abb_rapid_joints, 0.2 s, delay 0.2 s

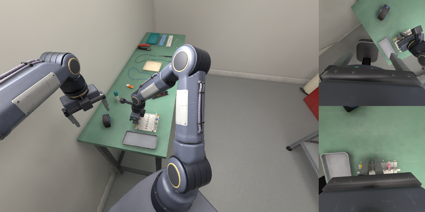R joints 19 34 12 109 -32 28 -25, 477 -237 867, 20 17 -97, 65 -76 0, 14. L joints -39 38 4 72 -17 84 46, 442 -55 1114, 0 0 -100, 0 -100 0, 110. Torso joints 526. Camera 32 -52 1536, 49 -42 -76, -65 -76 0
T_ROB_R: MoveAbsJ [19.3,34.4,11.9,109.0,-32.5,27.5,-24.8], vmax, fine, tool0;
T_ROB_R: g_MoveTo 13.9;
T_ROB_L: MoveAbsJ [-38.8,38.5,3.7,71.6,-17.2,84.1,45.9], vmax, fine, tool0;
T_ROB_L: g_MoveTo 110.0;
Set_torso [525.7];

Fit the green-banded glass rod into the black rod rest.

T_ROB_R: MoveAbsJ [19.4,34.4,12.0,108.9,-32.4,27.7,-25.0], vmax, fine, tool0;
T_ROB_R: g_MoveTo 0.0;
